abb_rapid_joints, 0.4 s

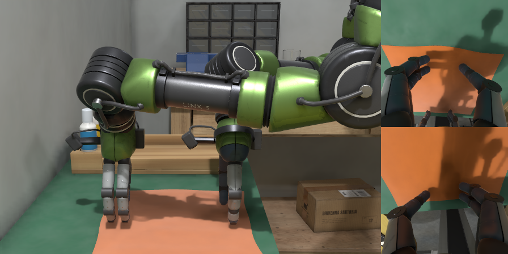R joints -41 -1 99 33 -75 122, 360 94 27, 0 0 -100, 12 -99 0, 56, tips 0 -37 146, 12 36 147, -12 36 147. L joints -4 12 84 39 -87 102, 547 117 28, 0 0 -100, 12 -99 0, 55, tips 0 37 146, 12 -36 146, -12 -35 147. Torso joints 675. Base. Camera 330 826 352, 13 -96 -25, -99 -14 0
T_ROB_R: MoveAbsJ [-40.6,-0.9,98.7,33.4,-75.5,121.6], vmax, fine, tool0;
T_ROB_R: g_MoveTo 55.7;
T_ROB_R: Set_thumb [0.0,-37.0,145.5];
T_ROB_R: Set_index [11.5,35.6,146.5];
T_ROB_R: Set_middle [-11.5,36.1,147.0];
T_ROB_L: MoveAbsJ [-4.3,11.7,83.6,39.1,-86.8,101.9], vmax, fine, tool0;
T_ROB_L: g_MoveTo 55.5;
T_ROB_L: Set_thumb [0.0,36.8,145.6];
T_ROB_L: Set_index [11.5,-36.1,146.5];
T_ROB_L: Set_middle [-11.5,-35.5,146.9];
Set_torso [675.4];
Set_base [0.0,0.0,0.0];

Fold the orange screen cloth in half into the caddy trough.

T_ROB_R: MoveAbsJ [-40.4,-0.7,96.4,33.8,-73.8,120.4], vmax, fine, tool0;
T_ROB_R: g_MoveTo 56.2;
T_ROB_R: Set_thumb [0.0,-36.8,145.5];
T_ROB_R: Set_index [11.5,35.9,146.6];
T_ROB_R: Set_middle [-11.5,36.4,147.0];
T_ROB_L: MoveAbsJ [-4.3,12.0,81.0,39.3,-85.0,100.5], vmax, fine, tool0;
T_ROB_L: g_MoveTo 55.7;
T_ROB_L: Set_thumb [0.0,37.1,145.6];
T_ROB_L: Set_index [11.5,-35.8,147.0];
T_ROB_L: Set_middle [-11.5,-35.8,147.0];
